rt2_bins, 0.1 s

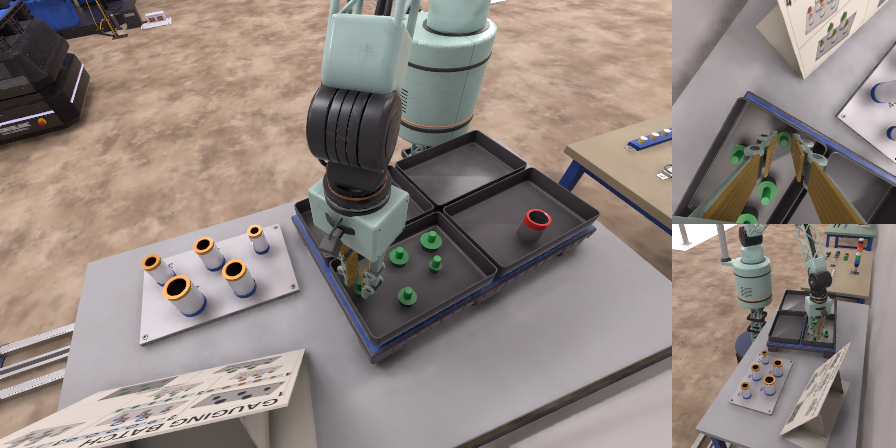R -541 -633 128, 0 0 -100, -51 86 0, 29. Base. Camera -647 -920 666, 16 62 -77, 94 -32 -7

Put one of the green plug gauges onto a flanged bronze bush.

0 128 128 128 128 128 128 255 128 128 128
